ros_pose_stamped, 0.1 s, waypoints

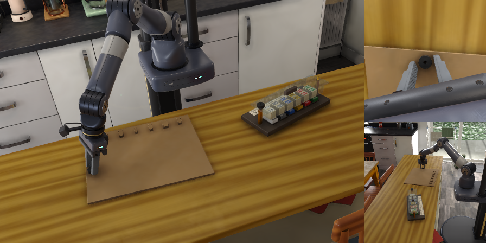R 561 -412 29, 7 -25 -97, -96 -28 0, 35. Base. Camera 1523 -341 823, -79 20 -58, 30 95 -9
pose: {position: {x: 0.5610, y: -0.4124, z: 0.0295}, orientation: {x: 0.793, y: -0.595, z: 0.105, w: 0.080}}
gripper: {position: 0.0352}
base: {forward: 0.0000, left: 0.0000, turn_left: 0.000}

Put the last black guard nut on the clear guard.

pose: {position: {x: 0.5611, y: -0.4132, z: 0.0277}, orientation: {x: 0.790, y: -0.598, z: 0.105, w: 0.080}}
gripper: {position: 0.0002}
base: {forward: 0.0005, left: -0.0001, turn_left: 0.000}
